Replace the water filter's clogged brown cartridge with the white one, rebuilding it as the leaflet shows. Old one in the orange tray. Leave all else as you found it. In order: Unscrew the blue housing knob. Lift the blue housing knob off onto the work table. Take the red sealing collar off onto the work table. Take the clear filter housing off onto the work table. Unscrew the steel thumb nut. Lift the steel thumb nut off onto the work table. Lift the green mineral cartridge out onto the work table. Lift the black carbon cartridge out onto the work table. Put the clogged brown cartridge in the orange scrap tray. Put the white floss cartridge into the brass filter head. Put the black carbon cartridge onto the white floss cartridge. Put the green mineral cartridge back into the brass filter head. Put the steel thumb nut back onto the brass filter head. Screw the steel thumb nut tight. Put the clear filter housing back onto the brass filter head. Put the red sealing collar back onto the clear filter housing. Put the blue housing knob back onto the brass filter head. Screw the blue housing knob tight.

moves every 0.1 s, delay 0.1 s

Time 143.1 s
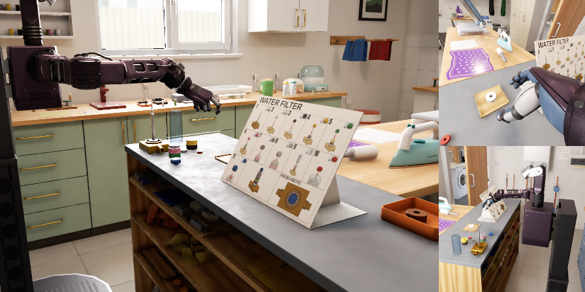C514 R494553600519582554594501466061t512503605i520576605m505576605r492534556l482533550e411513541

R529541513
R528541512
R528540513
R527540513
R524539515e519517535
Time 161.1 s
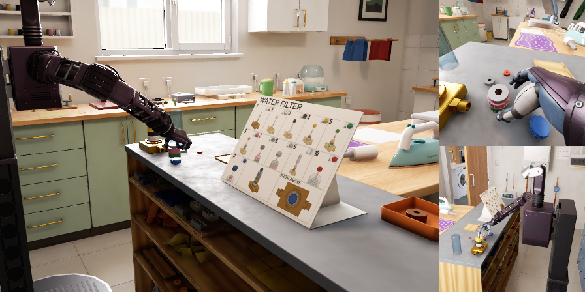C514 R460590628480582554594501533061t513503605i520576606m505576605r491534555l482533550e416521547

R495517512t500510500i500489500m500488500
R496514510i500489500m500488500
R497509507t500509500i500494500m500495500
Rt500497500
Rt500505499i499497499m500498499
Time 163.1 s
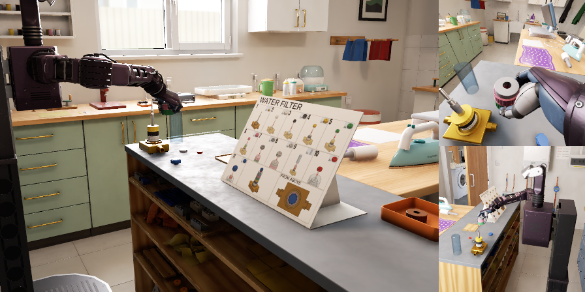C514 R450551641481582554594500533040t512511605i520565606m505563605r492535547l482535543e415512545

R468468537e518486521
R467473538
R469479536
R476495527
R486509516501499500500
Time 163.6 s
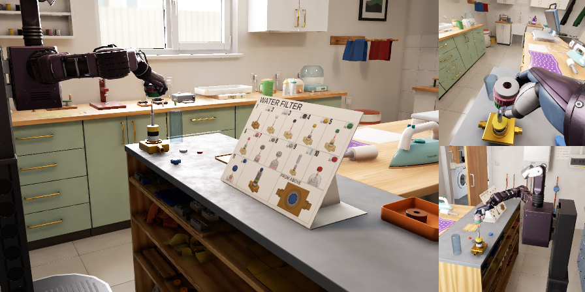C514 R435539658481582554594500533039t513512605i520565606m505562605r492535547l482535543e425506559

R494511506
R497505501
hold
hold
hold
hold
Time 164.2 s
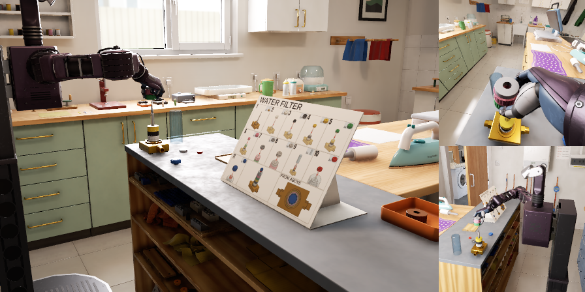C514 R434543659480581555594500534039t513512605i520565606m505562605r492535547l482535543e426508560

R500500501
R500500501
Rt503519496i499490498m499493498r500501500
hold
hold
R499500499499500499500
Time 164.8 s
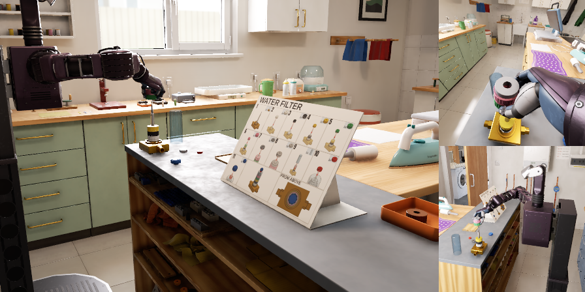C514 R434543660480581555594500534039t513512604i520565606m505562605r492536547l482535543e426508560

R500501498498500499500
R500501497498500499500
R500502497
R499504498499500499500
R499507499499500499500
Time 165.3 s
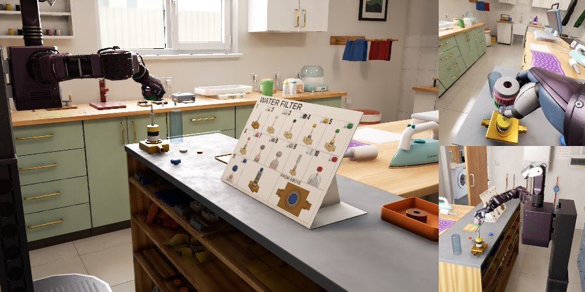C514 R435544658481583553594500534039t514512604i520565605m504562605r492536547l482535543e425508559

R499512500t501518497
R499516500
R499521501
R499524501
R499527501e500511500
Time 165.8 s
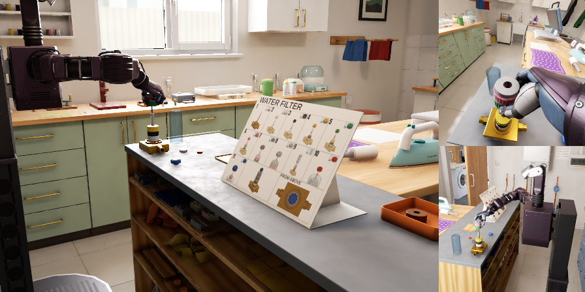C514 R435552658482583552594499534039t513512604i520565605m504562605r492536547l482535543e426513559

R499527500e500509501
R499526500
R499526500
R499523501
R499521501t500514498i499492499m500495499
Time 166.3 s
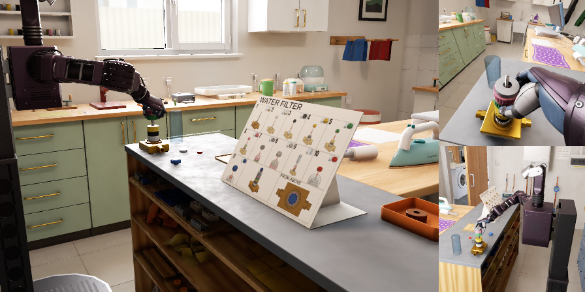C514 R435566658482583552594499534039t513512604i520565605m504562605r492536547l482535543e426519560

R499513500t500505500i500497500m500498500
R499504500t500499500i500501500m500501500
Rt501497500i500503500m500503500
R499500501t500495500i500505500m500505500
Rt500494500i500506500m500509500r500498502l500500501
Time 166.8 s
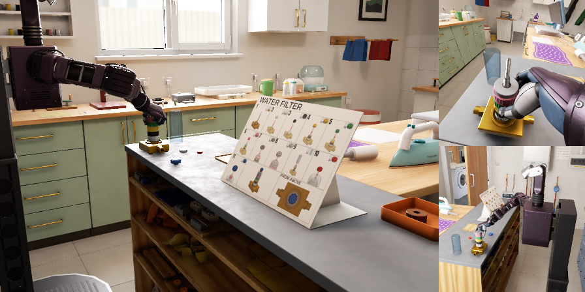C514 R435570658482583552594499534044t513509604i520568606m504564605r492536547l482535543e426521561

Rt500497500i500504500r500499503l500499504
R499498500t500496500i500505500m501507500r500498506
R501490495i500504500m501505500l500499502
R503481489r500500503l500500501
R504474485r500500502l500500501
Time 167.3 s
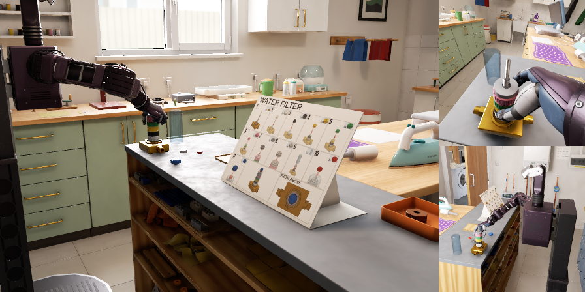C514 R435568656482583552594499534059t513503605i520575606m505575605r492534553l481533547e425519558

R505472483499499500500t500505500i499496500m500495500r500500502l501499503
R509475483497496499500
R513481485496493498500t500505500m500495500
R516495492494489497500t500504500i500497500m500496500
R516509499492486496500t500504500i500496500m500497500
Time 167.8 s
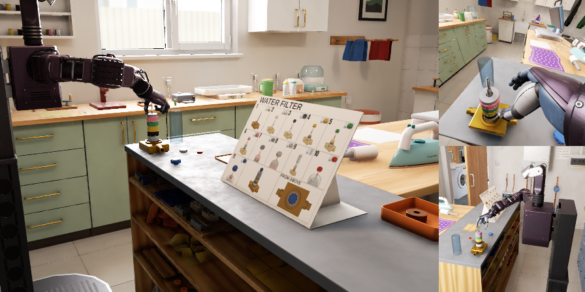C514 R440556648480586548592499540051t513508605i520572606m505570605r492534555l482532550e420512551

R517518503490484495500
R517519504490484494500t500505500i500499500m500497500
R516519504491484493500t499500500m500499500
R516519503491484493500t499500500i500499500
R516520503491484492500m500501500
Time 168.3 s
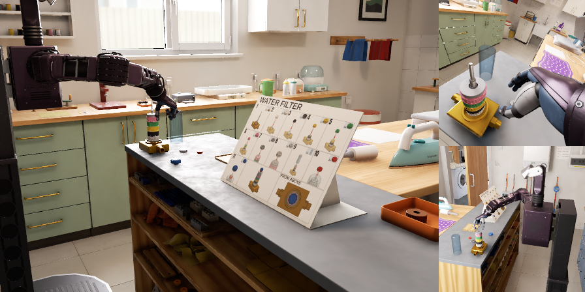C514 R449565648478594527577499564043t513512605i520569606m505567605r492534555l482532550e425512558

R516519503492484492500
R515520503493484491500
R515519503493484491500e509497517
R515519503493484491500e508496516
R515519503494484490500
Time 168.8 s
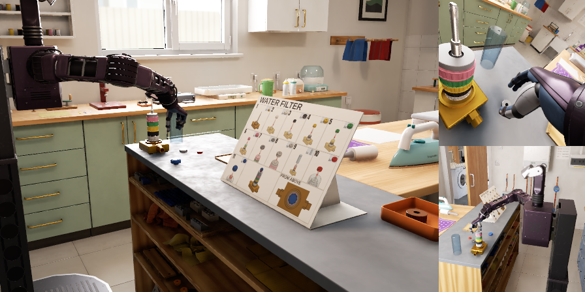C514 R458576649487599509556500583044t512512605i520568606m505568605r492534555l482532550e429512567

R514524502495484490500
R512528501496486491500
R508529501497491494500
R503525501499495497500
R500514501
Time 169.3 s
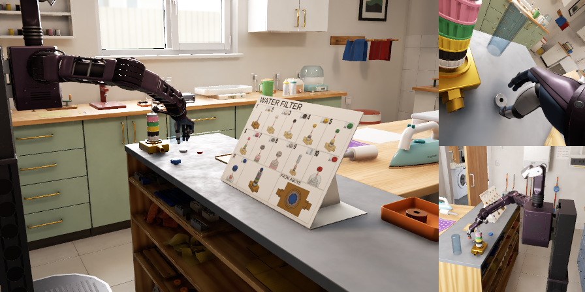C514 R465589649499600500536501593044t512512605i520568606m505568605r492534555l482532550e432518573

R499504500500500499500
hold
hold
R499505501
R499510502t500506500i500494500m500494500
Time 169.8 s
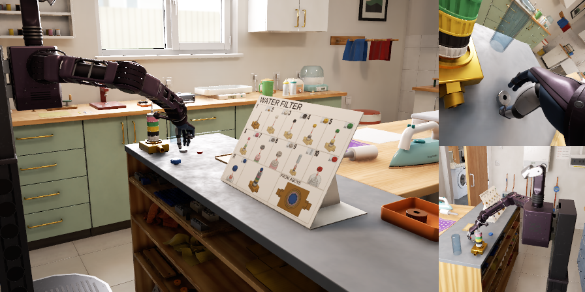C514 R465592649500600500535500594044t512512605i520568606m505568605r492534555l482532550e432519573

R499512502t500512500i500488500m500488500
R498510501t500512500i500488500m500488500
R498506501t501504499i500497499m500498499
Rt501508498i500497499m500498499r500500498l500501499
R499501500t502514496i499494498m500496498l500500498
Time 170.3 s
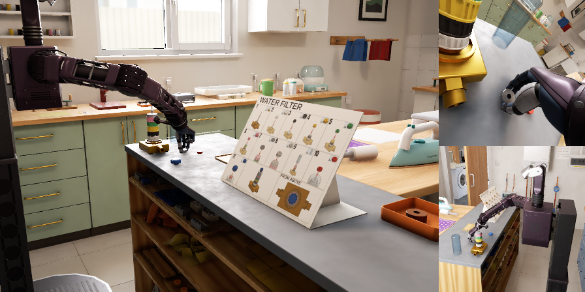C514 R465596650500600500535500594026t512520605i520559606m505558605r492534555l482532550e432521575

Rt502515496i499492498m500494498r500500497l501500498
R499498500t501515496i499490498m500493498l501500498
R499489501r500500498l501500498e500492498
R499476501r500500498l500500498e500485495
R499462501t502515496r500500498l500500498
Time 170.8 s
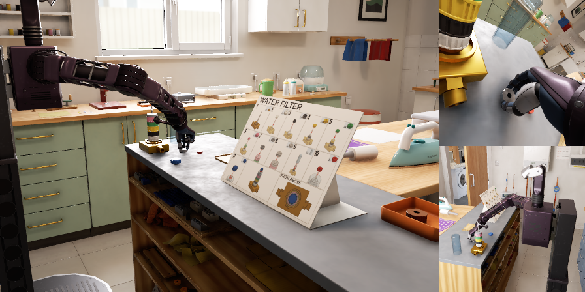C514 R465594649500600500535500593023t512522604i520558606m505557605r492534552l483533546e432518574

R498454501
R498447501500499500500r500500498l500501498
R496444502
R490444503500498500500e496475492
R483447506r500501498l500501499
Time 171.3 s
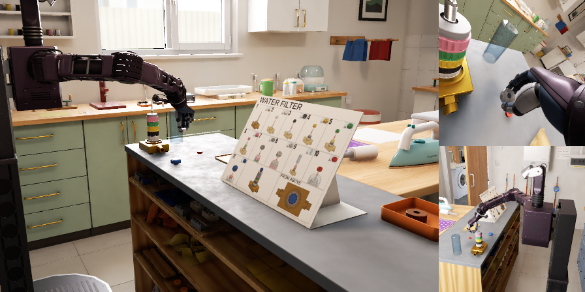C514 R464569650500600500535500594023t512521604i520558606m505557605r492534549l482534544e430508569

R474451509500498500500
R466456511500498501500
R460462513500498501500
R456467514499497500500r499501499l500501500
R455472515
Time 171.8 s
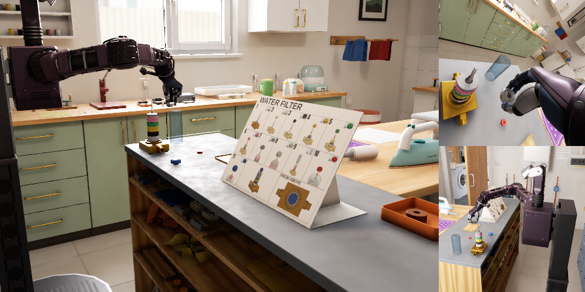C514 R449547655500600500531500595023t512521604i520558606m505557605r492535547l482535543e428498568

R458478515500498500500e499482507
R469494511
R481509506500498501500
R492511502
hold
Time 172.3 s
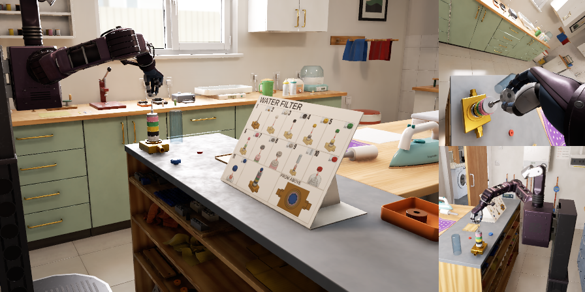C514 R433542660500600500528500596023t512521604i520558606m505557605r491535547l482536543e429494571

R499500501
hold
hold
hold
R500502499
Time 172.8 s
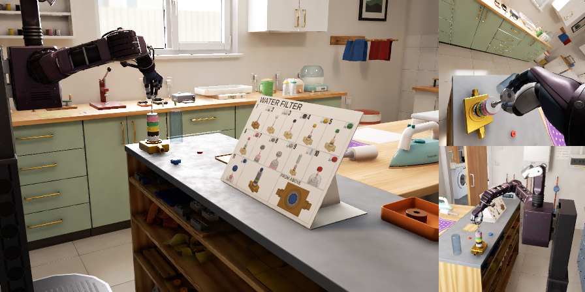C514 R433543660500600500528500596023t512521604i520558606m505557605r491535547l482536543e429494571

R501504498
R501506499
R500508500
R499511501
R499513501
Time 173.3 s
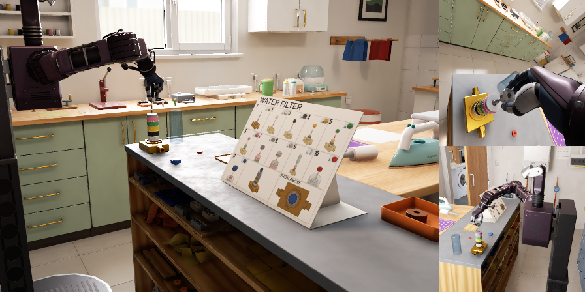C514 R434547659500600500528500596023t512521604i520558606m505557605r491535547l482536543e429496570

R499514500
R499514500
R498514500
R498513501
R499508501
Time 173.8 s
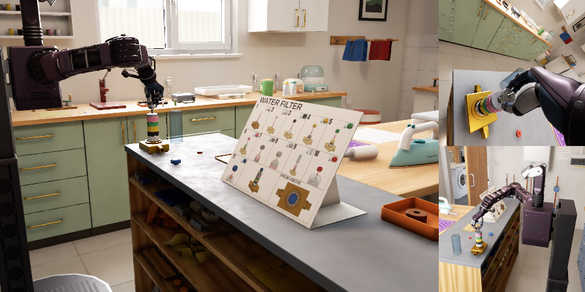C514 R434554659500600500528500596023t512521604i520558606m505557605r491535547l482536543e430500571

hold
hold
Rt503515496r500501500
hold
hold
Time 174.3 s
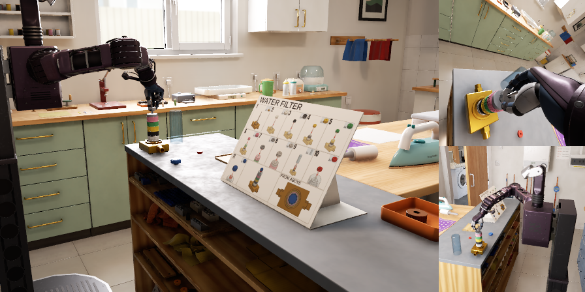C514 R434555659500600500528500596023t513521604i520558606m505557605r491536547l482536543e430500571

R499503500
R499507500500502500500
R498506500500512500500
R498502501500525500500
R498501500500540500500e505499515
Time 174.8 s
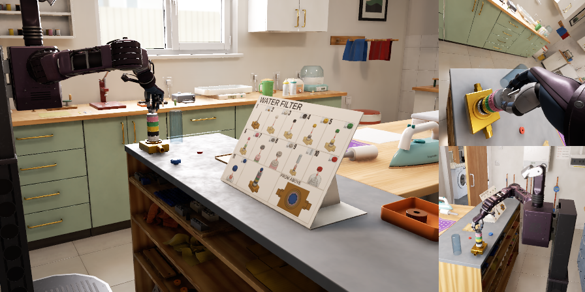C514 R434557659500600500544500590023t513521604i520558606m505557605r491536547l482536543e431501572

R497501501500550500500e508493529
R497500501500555500500e507479544
R496500502499556500500e502461558
R496501502499557500500e491445569
R497500502499557500500e480443572
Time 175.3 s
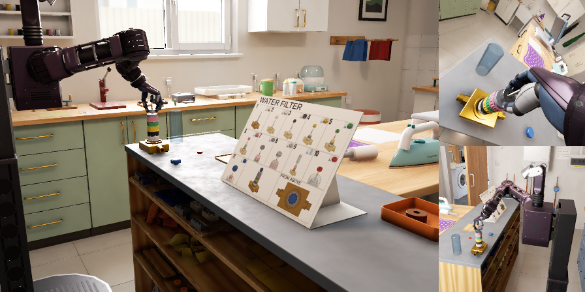C514 R433557659499600501598501519023t511522604i520558606m505557605r491536547l482536543e432488595

R497500501499557499500e473452568
R497500502499556500500e469463563
R497500502499556500500e466471558
R497500502499556501500t505515496i498490497e469482550
R498500503500548500500e479494535
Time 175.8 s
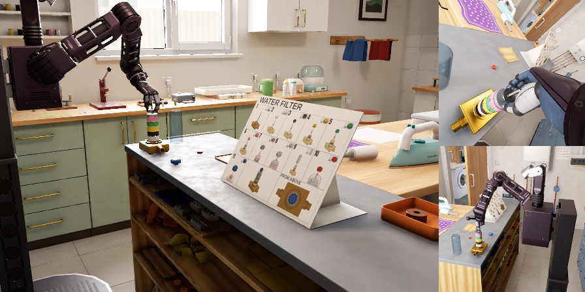C514 R433557659500600500571500429023t512522604i520558606m505557605r491536547l482536543e417470626

R498500503501536500500t503511497i498492498m500495499
R498500502501520500500t500503499i500497499m500498499
R498500502500508501500t499498500i501500500m500501500
R498500502t499497500i500503500m500503500
Rt500495500i500505500m500505500
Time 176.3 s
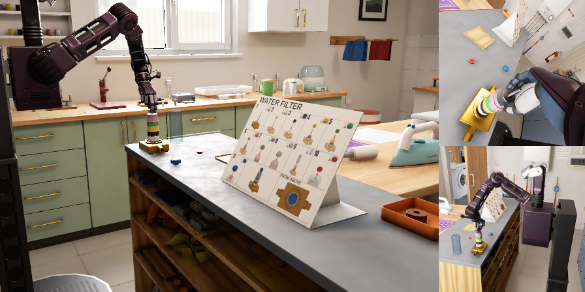C514 R433557660500600500543500410027t512520604i521561606m505560605r491536547l482536543e416471630

Rt500493500i499506500m500507500r500498502l500498502
Rr500497503l500499502
Rt501497500i500501500m500502500r500499505l500499503
R499500500500498500500r500500504
R499500500500488500500r500500503l501498503
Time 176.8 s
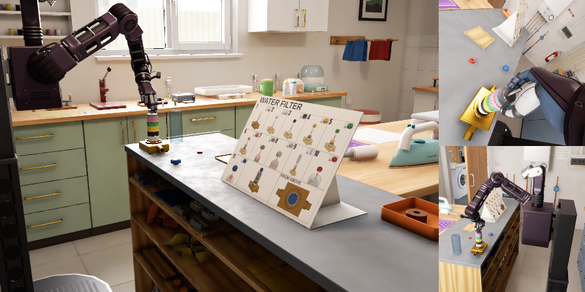C514 R433557660500600500544501410039t512514604i520566606m505566605r491534552l482534546e416471630

R499499500500474500500l501498503e496490494
R499499500500459500500r500500502l501499503
R499499500500448500500e504488476
R498500500500442500500r500500502e517499461
R499500500500442500500e522506452
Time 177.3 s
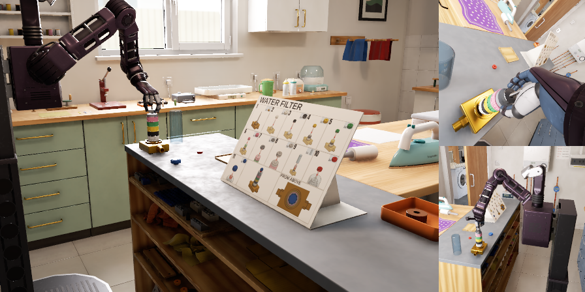C514 R433557660499600500593501463039t513514604i520565606m505566605r492534555l482532549e418467620

R500500500501442500500e525516442
R499499501501441500500e528530430
R499499501501442500500e527545424
R500500500501442500500e518551427
R501500500500444499500e507538440
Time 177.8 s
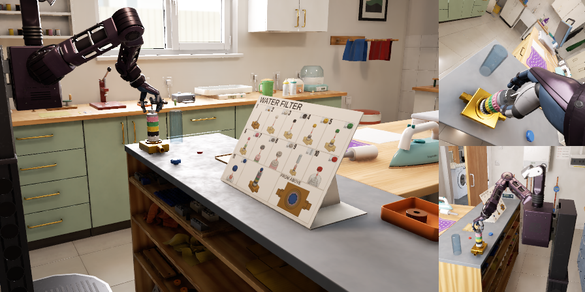C514 R433557660499600499580501561039t513514604i520565606m505566605r492534555l482532550e430483587

R501500500500445500500
R500499501500452500500
R500499502501461500500
R501499502501466500500e500505494
R502499501501466500500e506527493
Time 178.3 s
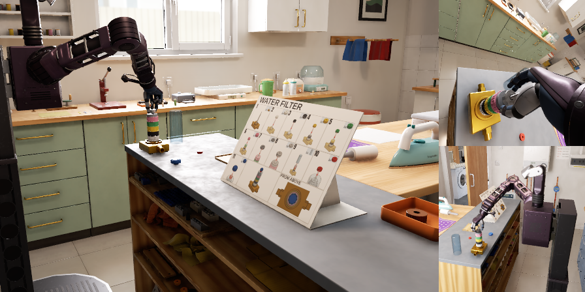C514 R433557660500600499513501599039t513514604i520565606m505566605r492534555l482532550e428487576

R501500500500461500500e510543493
R499500500500457500500i499498500e511546502
R499500500500452500500t500511501i499489500m500488501
R499500501500446500500t500504500i499497500m500498500
R498499502501449500500t500504500i500495500m500496500
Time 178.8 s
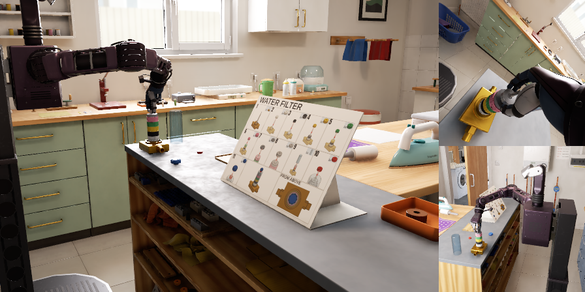C514 R434557660500600499438501579028t513519605i520559606m505559606r492534555l482532550e434505581

R498499501501458500500t500502499i500497499m500497499e506505532
R498500500500473499500t500510498i500493498m500493498r500500499l500500499e503496523
R498500501500488499500t500516497i499492498m500492498r500500497l500500498
R499499501500504499500t500518496i499492498m499493498e499493497
R499499501500519499500l501500498e498495486
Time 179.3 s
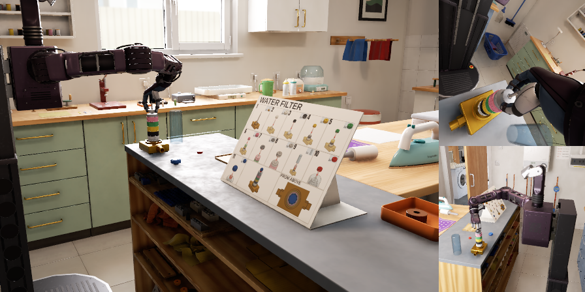C514 R434557660500600501413500550025t514519605i520557605m505556605r492534553l482533548e435505589

R499500501499534499500r500500498l501501498
R499500501499547499500r500500498
R499500501500551500500r500500498l500500498
R499500501501550500500e490480474
R499500501500547500500r500500498l500500498
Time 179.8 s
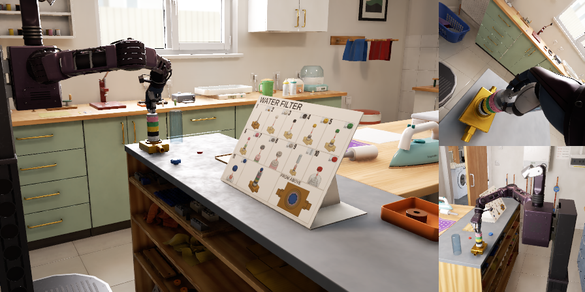C514 R434557660501600499471501596024t513520605i520557605m505556605r492534551l482533545e432499575

R499500501500543500500
R499500501500540500500e494477501
R499500501500540500500t503517495r500501498l500501499
R499500501500543500500
R499500501501548500500
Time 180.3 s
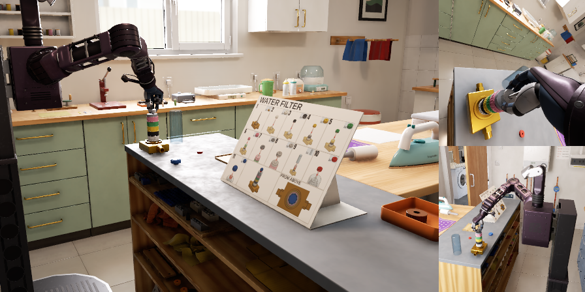C514 R433557660500600499542501591024t511520604i520557605m505557605r492534548l482534543e430491576

R499500502501552500500t504516496m500492497r500501499l500501499e507499530
R499500502500555500500
R499500502500556500500e500477555
R499500502499557500500e489460566
R499500501499557499500e477453571
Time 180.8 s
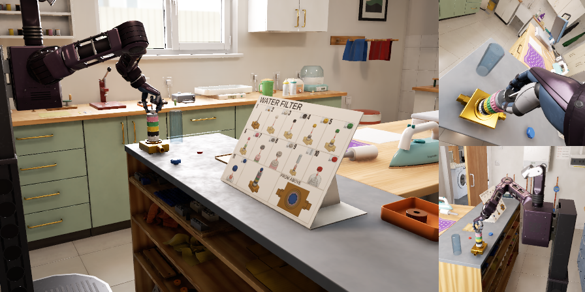C514 R434558660499600501598501519024t512521604i520557605m505557605r492535547l482535542e430482598

R498500501499557499500e470459568
R499499501499557500500e470471560
R499499501499555500500e476485548
R498499501500547500500e483496535
R498499501500536500500t502512497i499494499m500494498r500501500e488499524
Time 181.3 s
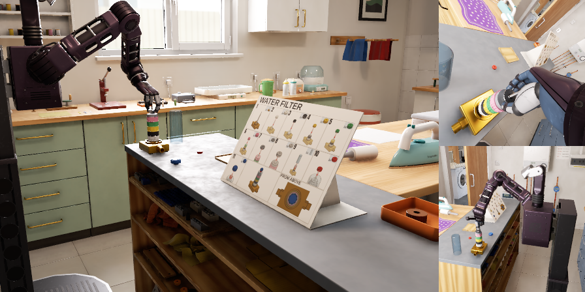C514 R434558660500600501573500432024t513521604i520557605m505557605r492535547l482535542e418470625

R498499502500521500500t501504499i500498499m500498499
Rt500499500i500501500m500501500r500499500
R498500501t500497500i500503500m500503500r500499500
Rt500495500i500505500m500504500
Rt500493500i500507500m500507500r500500503l500499503
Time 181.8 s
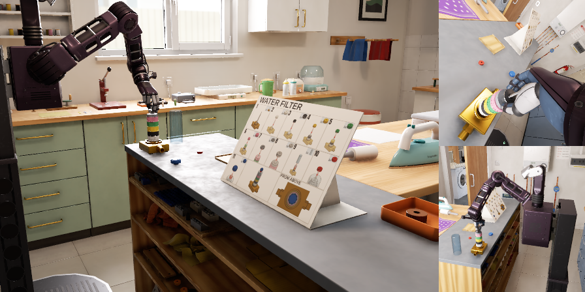C514 R434558660500600501560500420030t512518604i520560605m505561605r492535547l482535542e416470628

Rt500495500i500505500m501505500r500499503
Rm501502500r500499506l500499505
Rl500499502
Rl500500501
R498499500r500500502l501499503
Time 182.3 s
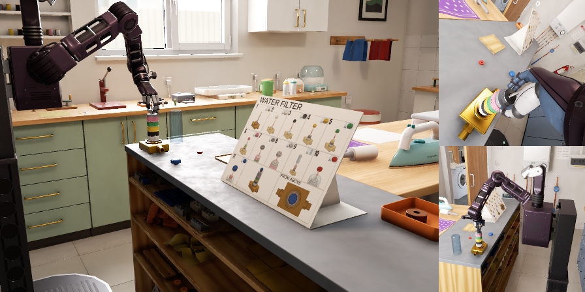C514 R434558660500600501560500420039t512513604i520565605m505565605r492534554l482533548e416470628

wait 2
Rr500500501
hold
R499499500500494500500
R499499500500482500500
R498500500500468500500e498490489
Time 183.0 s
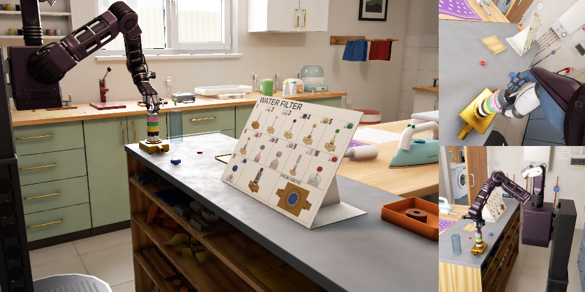C514 R434557660500600501568500427039t512513604i520565605m505565605r492534555l482532550e416469627

R498500500499455500500e506494477
R498499500499447500500
R499499500500445500500e516502456
R499500500500444501500e525517442
R499501501501445501500e530536431
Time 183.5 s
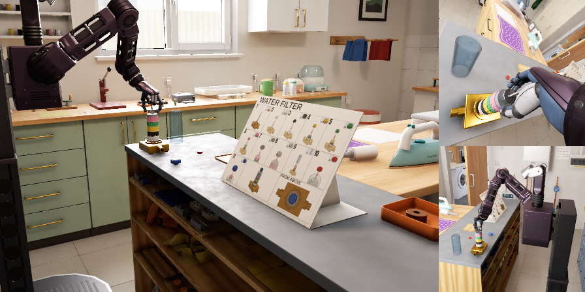C514 R433558660499600499600501508040t512513604i520565605m506565605r492534555l482532550e423470608

R500500501501445500500e526547425
R500499500501445499500e517551429
R500499500501447499500e506540442
R500500500500449500500
R499500501500452501500
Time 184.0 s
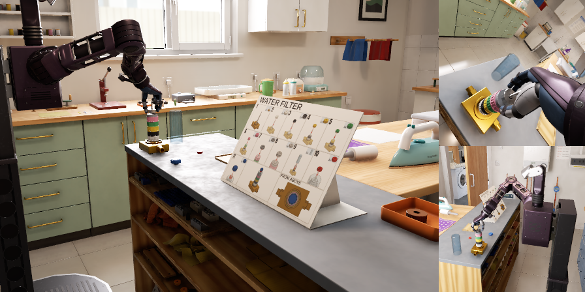C514 R433558659500600499551501586040t512513604i520565605m506565605r492534555l482532550e429488578

R500499502501458500500
R501499502501463499500e501510492
R501499501500464499500e507531493
R499500500500460500500e509541495
R499500500500454500500t500502500i500498500m500498500
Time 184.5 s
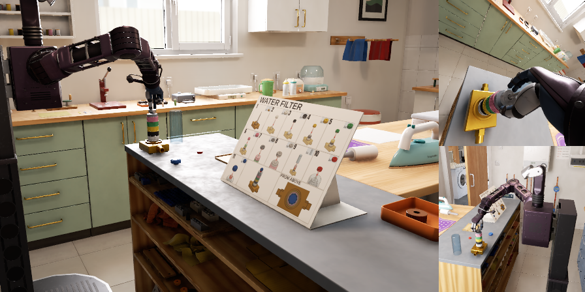C514 R434557660501600499484501599040t512513604i520565605m506565605r492534555l482532550e431497574

R498500501500449500500t500509500i500491500m500491500
R498499502500446500500t500506500i500498500m500498500
R498500501500451500500t500504500i500495500m500495500
R498500501500460500500t500499500i500495500m500495500e506506531
R498500501500475500500i500495500m500495500
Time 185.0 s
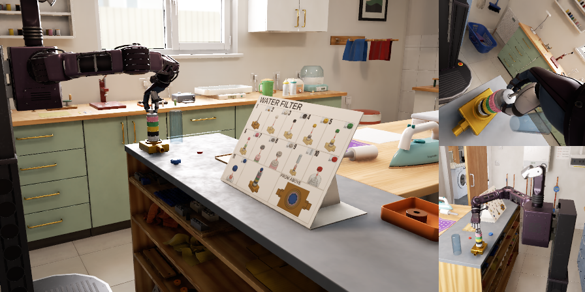C514 R434558660500600500416500554028t513518605i520558605m506558605r492534555l482532550e435506587

Rt500502500i500499500m500499500
R498500499500507499500t500508499i499498499m500498499r500500499l500501499
R499499499500521499500t501512498i499497499m500497499r500500497l500500498
R499500500500536500500t501508498m500498499e495493473
R498500500500547500500t503508498i500496499m500497498l500500498
